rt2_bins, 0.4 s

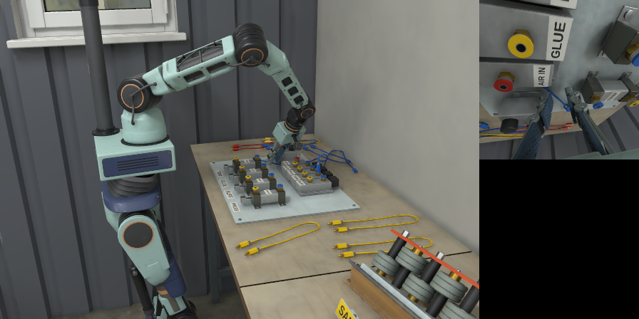R 518 121 896, -14 55 -82, -97 -25 0, 28. Base. Camera -121 -1340 1454, 31 89 -33, 94 -33 -3

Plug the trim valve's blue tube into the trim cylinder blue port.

0 121 152 152 159 136 134 204 128 128 128
